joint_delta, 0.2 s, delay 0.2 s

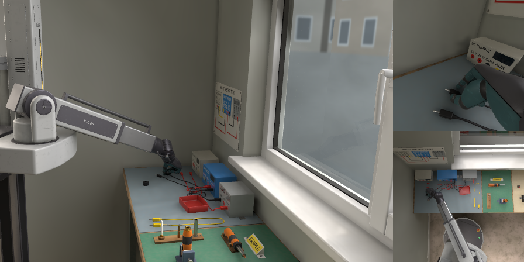R joints -48 67 162 46 -36 -23, 427 595 16, -39 31 -87, 64 77 -1, 1, tips 17 37 124, 15 71 123, 6 36 87, -8 32 78, -18 32 70. Torso joints 690. Base. Camera 767 -1365 678, -10 97 -22, 99 11 4

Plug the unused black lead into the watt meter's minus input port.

R499498501503504495499t500515492i502483497m500498496r500499496l502499496 B500500500
